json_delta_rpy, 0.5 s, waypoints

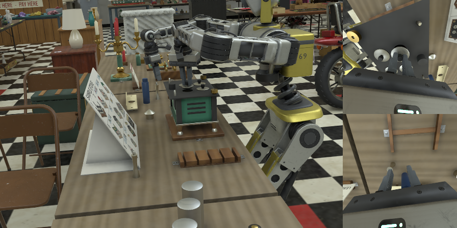R 450 -407 123, -16 -2 -99, -16 99 1, 38. L 366 38 200, -9 -15 -99, 87 -50 0, 13. Base. Camera 575 1597 596, -9 -94 -32, -99 11 -6

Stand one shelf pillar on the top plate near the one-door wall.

{"right": {"position": {"x": 15.5, "y": -34.3, "z": -10.1}, "rotation": {"roll": -0.5, "pitch": 0.2, "yaw": 5.3}}, "left": {"position": {"x": 0.1, "y": 0.4, "z": -0.2}, "grip": 0.00}, "base": {"forward": -0.1, "left": 0.0, "turn_left": 0.0}}
